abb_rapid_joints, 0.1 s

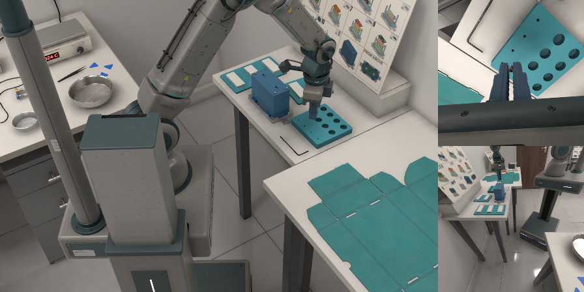R joints 65 32 6 112 -6 36 -129, 294 -408 896, 0 -1 -100, 96 -28 0, 5. Torso joints 524. Base. Camera -835 -232 1899, 71 6 -70, 2 -100 -6
MoveAbsJ [65.1,31.6,6.2,112.2,-5.6,36.0,-128.9], vmax, fine, tool0;
g_MoveTo 5.2;
Set_torso [524.0];
Set_base [0.0,0.0,0.0];

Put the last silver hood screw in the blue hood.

MoveAbsJ [64.2,29.9,9.2,111.6,-7.3,38.6,-133.6], vmax, fine, tool0;
g_MoveTo 0.1;
